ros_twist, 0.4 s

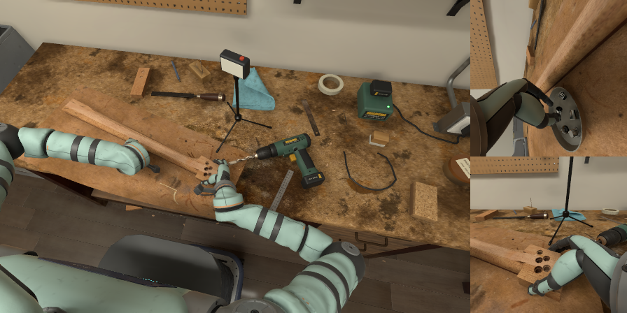R 401 -39 26, 19 68 -71, 96 -27 0, 67, tips 12 -1 105, 17 79 106, 4 79 105. L 407 250 26, -17 50 -85, -95 -32 0, 9, tips 13 -24 104, 13 -55 105, 5 -37 63. Base. Camera 119 -211 750, 44 12 -89, 20 -98 -4

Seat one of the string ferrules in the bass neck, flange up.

right_twist: {linear: {x: 0.000, y: 0.000, z: 0.000}, angular: {x: 0.00, y: 0.00, z: 0.00}}
right_gripper: {position: 0.053}
right_thumb: {thumb_x: 0.000, thumb_y: 0.000, thumb_z: 0.000}
right_index: {index_x: 0.000, index_y: 0.000, index_z: 0.000}
right_middle: {middle_x: 0.000, middle_y: 0.000, middle_z: 0.000}
left_twist: {linear: {x: -0.002, y: 0.003, z: -0.024}, angular: {x: 0.01, y: 0.01, z: -0.02}}
left_gripper: {position: 0.009}
left_thumb: {thumb_x: 0.000, thumb_y: 0.000, thumb_z: 0.000}
left_index: {index_x: 0.000, index_y: 0.000, index_z: 0.000}
left_middle: {middle_x: 0.000, middle_y: 0.000, middle_z: 0.000}
cmd_vel: {linear: {x: 0.000, y: 0.000}, angular: {z: 0.000}}
